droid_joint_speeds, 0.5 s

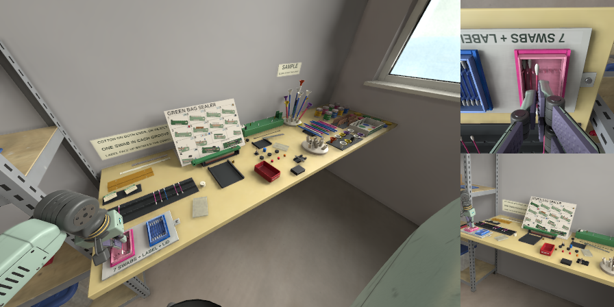R joints -90 96 83 132 91 81 137, 607 140 46, 24 0 -97, 1 100 0, 1. Torso joints 573. Base. Camera 231 -44 557, 69 -41 -59, -51 -86 0

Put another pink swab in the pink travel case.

[0.01, -0.02, 0.06, 0.01, 0.06, -0.03, -0.01, 1.00, 0.000, 0.000, 0.000, 0.000]
